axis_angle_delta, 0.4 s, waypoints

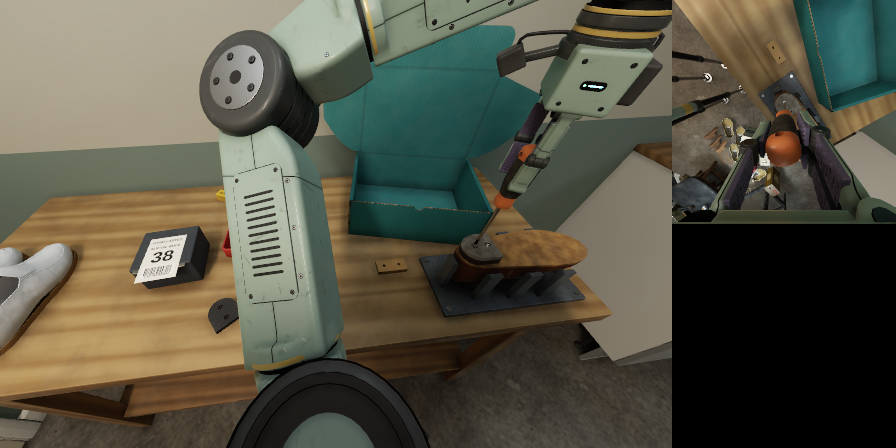R 505 -283 307, 2 -2 -100, 86 -51 3, 33. Base. Head -4 46. Camera 236 -6 499, 69 -5 -72, -7 -100 0

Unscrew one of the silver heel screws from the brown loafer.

position: 0.1 0.0 0.5; rotation: 0.03 -0.02 -1.00 43.5; gripper: 2.3
base: 0.0 0.0 0.0
head: -0.2 -0.1
